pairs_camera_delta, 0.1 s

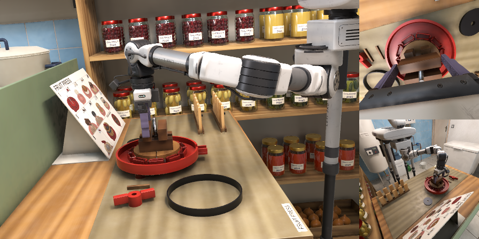R -98 23 1058, 7 96 28, -4 -27 96, 110. Base. Camera 432, -8 -96 -27

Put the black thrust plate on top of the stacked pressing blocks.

position x=-3 y=-26 z=-4 grip=-10 | base forward=+0 left=+0 turn_left=+0.0
